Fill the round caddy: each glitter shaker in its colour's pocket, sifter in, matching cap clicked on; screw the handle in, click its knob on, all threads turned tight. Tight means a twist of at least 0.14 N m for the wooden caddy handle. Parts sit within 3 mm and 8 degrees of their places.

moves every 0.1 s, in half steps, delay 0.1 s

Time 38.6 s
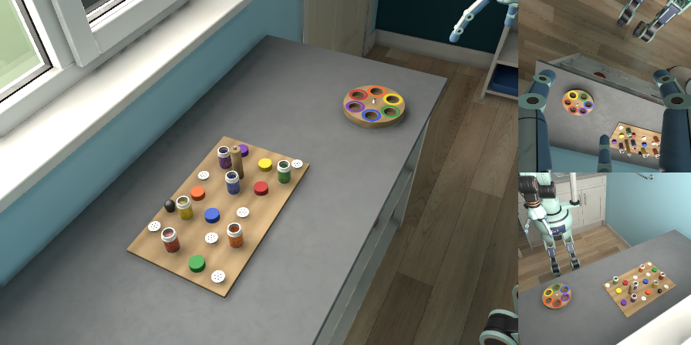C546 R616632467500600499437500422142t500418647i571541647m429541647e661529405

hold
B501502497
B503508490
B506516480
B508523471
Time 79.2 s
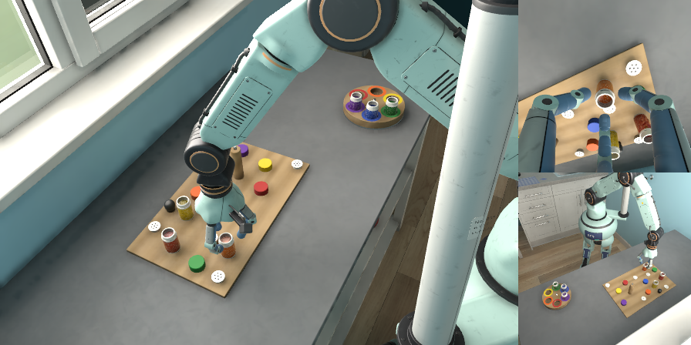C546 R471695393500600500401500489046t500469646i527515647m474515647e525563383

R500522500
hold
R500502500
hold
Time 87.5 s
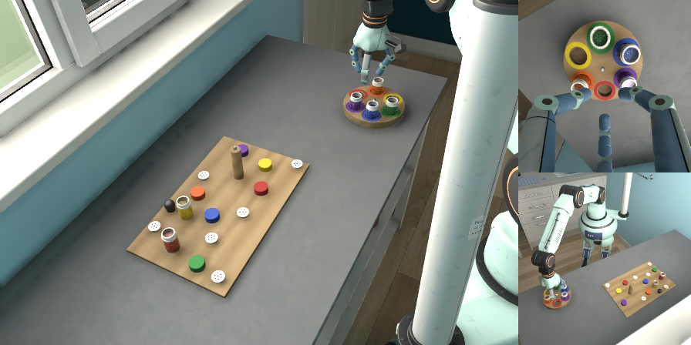C546 R561683515500600501401500486045t500469646i527515646m474515647e576582438

R414486428498512501500
R415488430500512500500
R417488433500512500500
R416490431498512501500
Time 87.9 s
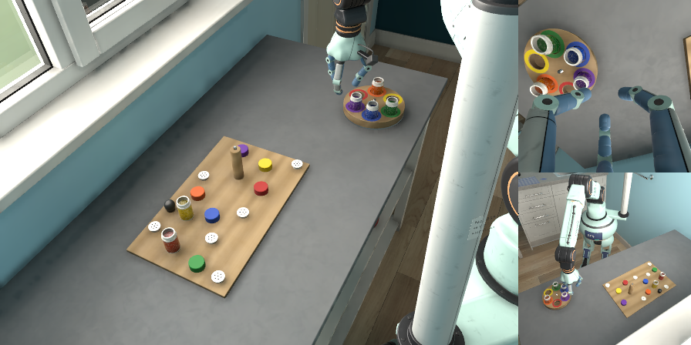C546 R542680500500600501400500495045t500470646i527515647m474515647e567571430

R416492431498512501500
R415492430498510501500
R415490430498510501500
R412492429498512501500
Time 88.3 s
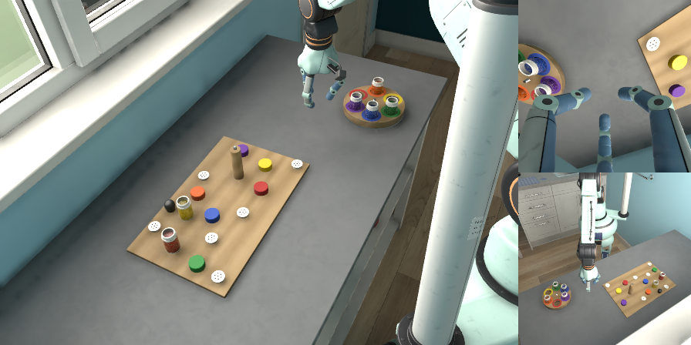C546 R523678485500600501400500504045t500469646i527515647m474515647e559565422

R412492429498512501500
R415490430498512501500
R416492429498512501500
R415492430498512501500
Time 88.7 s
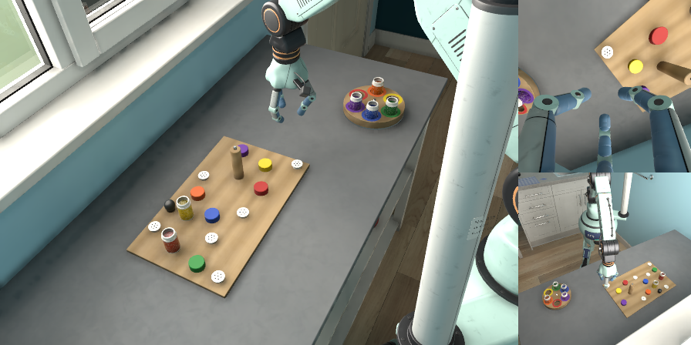C546 R504676469501600501401500513045t500470646i527515647m474515647e550563414

R415494430499510503500
R415494430499510503500
R415496430498512501500
R415498430500512500500
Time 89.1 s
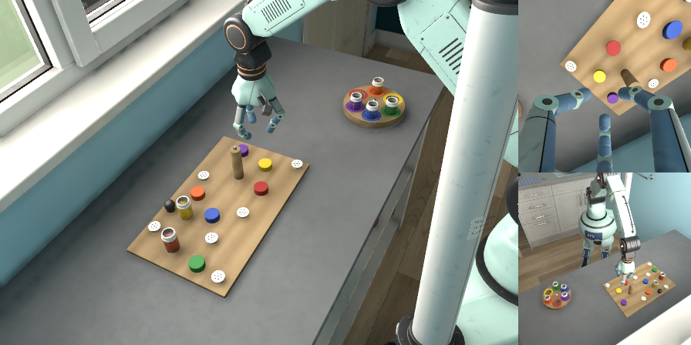C546 R483674452500600501403500523045t500470646i527515647m474515647e539564406

R412500429500512500500
R415504430498510501500
R417510430499510503500
R416518431499512503500
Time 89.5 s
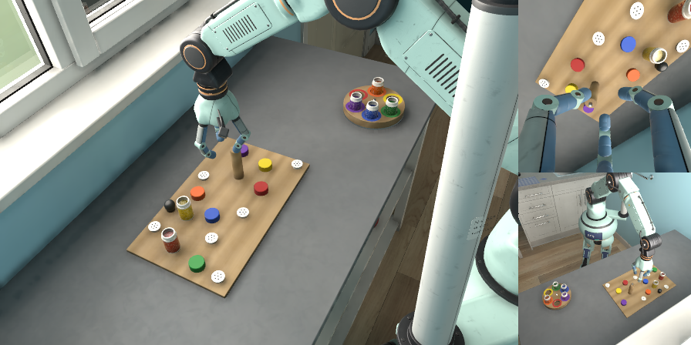C546 R467674438501600501405501530045t500470646i527515647m474515647e531567400

R419526434498512501500
R431536441498510501500
R446548455501508502500
R465548472501508502500
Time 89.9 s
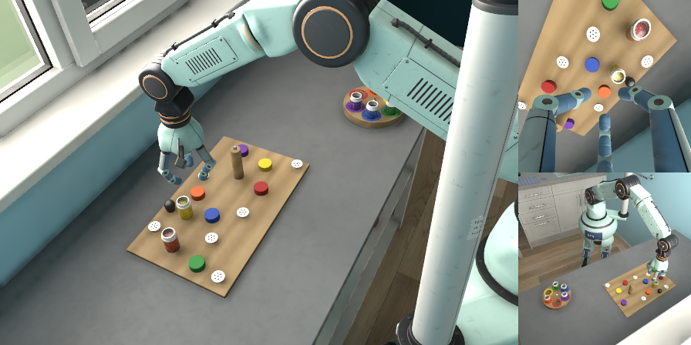C546 R450680424501600500408501538045t500470646i527515647m474515647e521577394

R482540485
R494524497499502503500
R500512500
hold
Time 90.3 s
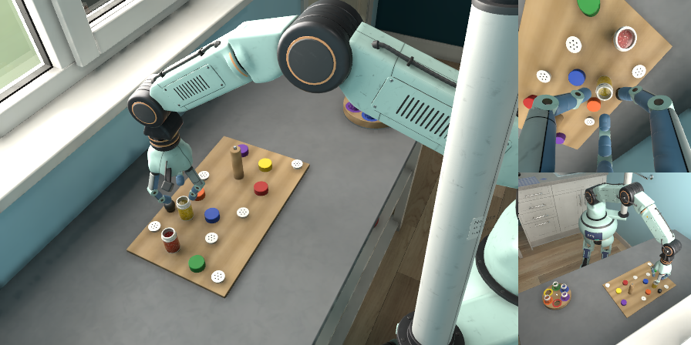C546 R444688420500600500409500542045t500470646i527515647m474515647e516584392

R500500500500500500500
hold
hold
R501514502
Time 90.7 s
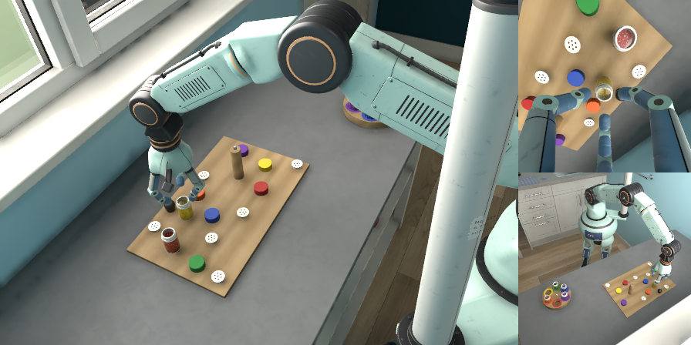C546 R445689420500600500409500542045t500470646i527515647m474515647e516584392

R501528502
R501538502
R500542500
R500534500
